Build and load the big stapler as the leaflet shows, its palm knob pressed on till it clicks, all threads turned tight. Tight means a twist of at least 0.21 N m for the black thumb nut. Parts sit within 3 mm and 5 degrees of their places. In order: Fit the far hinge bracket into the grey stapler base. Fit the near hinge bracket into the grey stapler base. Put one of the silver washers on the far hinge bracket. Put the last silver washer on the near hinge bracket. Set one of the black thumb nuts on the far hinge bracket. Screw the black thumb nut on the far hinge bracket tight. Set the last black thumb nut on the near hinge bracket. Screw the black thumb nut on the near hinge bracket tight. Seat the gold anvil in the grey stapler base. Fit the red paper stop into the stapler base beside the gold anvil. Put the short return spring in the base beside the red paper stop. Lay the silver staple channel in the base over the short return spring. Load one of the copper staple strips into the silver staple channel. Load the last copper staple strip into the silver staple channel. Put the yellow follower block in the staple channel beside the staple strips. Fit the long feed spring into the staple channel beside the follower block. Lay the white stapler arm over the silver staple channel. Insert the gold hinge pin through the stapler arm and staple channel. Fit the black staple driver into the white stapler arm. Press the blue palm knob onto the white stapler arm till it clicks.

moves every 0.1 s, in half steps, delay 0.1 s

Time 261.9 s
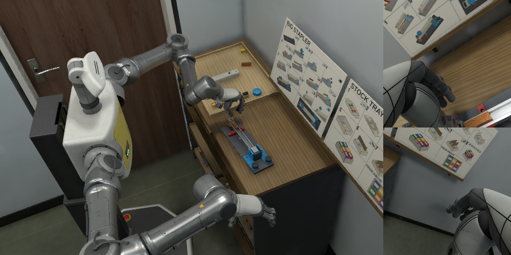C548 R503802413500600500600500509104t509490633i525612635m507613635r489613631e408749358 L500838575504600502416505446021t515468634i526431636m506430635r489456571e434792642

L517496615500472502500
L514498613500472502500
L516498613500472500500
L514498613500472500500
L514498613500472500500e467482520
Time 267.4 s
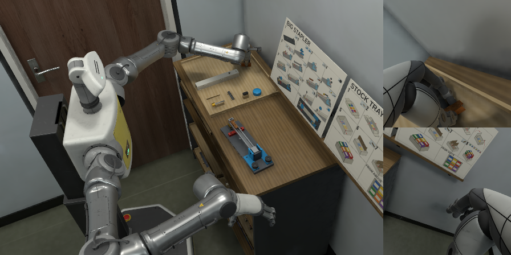C548 R503802413500600500600500509104t509490633i525612635m507613635r489613631e408749358 L520857677500600500488500401009t516463634i525438635m507437634r489455563e427793646

L497428484500506500500t500490497m500504499r500499498e498460511
L494414469500514500500t500490497
L489420441500520500500t500490497r500499499
L486440413500524500500t500490497
L486464397500524500500t500490497
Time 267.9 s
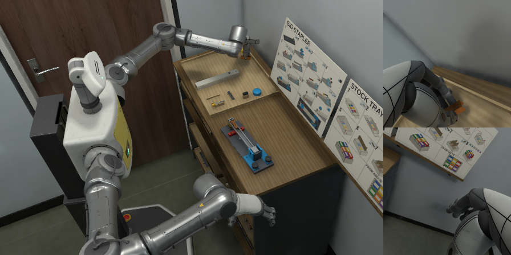C548 R503802413500600500600500509104t509490633i525612635m507613635r489613631e408749358 L519838666501600501476501403009t516462634i525438635m507437635r489454560e422784651

L484482391498524500500t500490497i499505499
L484494387498524500500t500490497e500498500
L484498387498524500500t500490497e506500497
L483500385498524500500t500491497e511506494
L483502385498526500500t500491497e515514491
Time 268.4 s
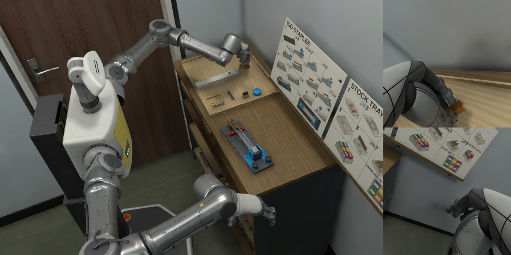C548 R503802413500600500600500509104t509490633i525612635m507613635r489613631e408749358 L515836638502600501456502410009t516462634i525438636m507437635r489454560e421783652

L483500385498526498500t500490497e520514488
L484500387498524498500t500490497e524514486
L482502387498524500500t500491497e529514483
L484500387498524500500t500491497e535518478
L484500387498526500500t500491497e536520475
